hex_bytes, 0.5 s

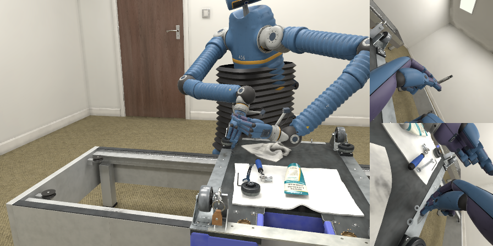R 204 467 1310, -26 96 7, -25 0 -97, 6, tips 17 27 144, 15 61 142, 6 35 81, -8 31 71. L 196 312 1218, -78 -31 54, 56 4 83, 0, tips 16 -32 144, 14 -53 143, 7 -36 67, -10 -36 57. Camera 517, -1 27 96, 100 2 0

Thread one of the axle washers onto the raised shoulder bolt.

800800800800800800F188008008008008008008008008008008008007E18027FD7F279E813FFF800800800800800800800800800800800800
